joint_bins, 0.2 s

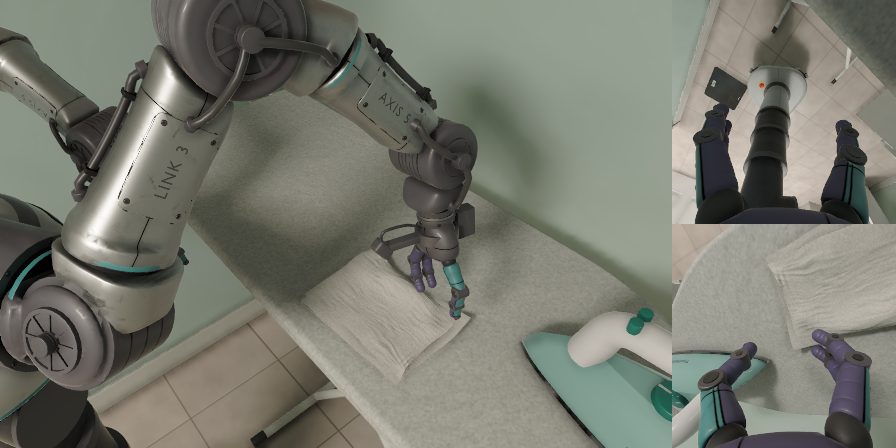R joints 152 17 -39 107 -8 -42 -80, 233 -413 961, -14 -14 -98, 69 69 -20, 45, tips 0 -28 96, 8 28 97, -8 28 97. L joints 117 3 69 114 109 63 11, 224 -29 927, 0 0 -100, 0 -100 0, 83, tips 0 50 96, 8 -49 97, -8 -49 97. Torso joints 309. Camera -152 -463 1404, 69 30 -66, 35 -94 -6

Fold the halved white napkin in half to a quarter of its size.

162 124 127 144 129 119 117 138 128 128 128 128 128 128 128 128 128 128 128 128 128 128 128 128 255 128 128 128 128 128 128 128 128 128 128
